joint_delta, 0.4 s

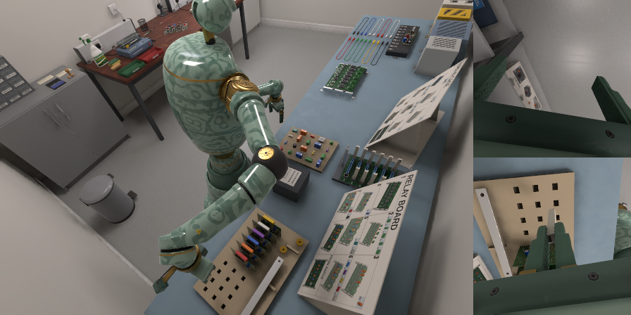R joints 74 98 121 74 54 101 -56, -282 -622 984, 0 -1 -100, -55 83 0, 9. L joints 14 -3 -22 91 42 -122 65, 398 105 706, 0 0 -100, 0 100 0, 110. Torso joints 326. Base. Camera -166 -869 1697, 16 62 -77, 89 -42 -15

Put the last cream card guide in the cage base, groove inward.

R424308408717473740199496 L500500500500500500500500 B500500500
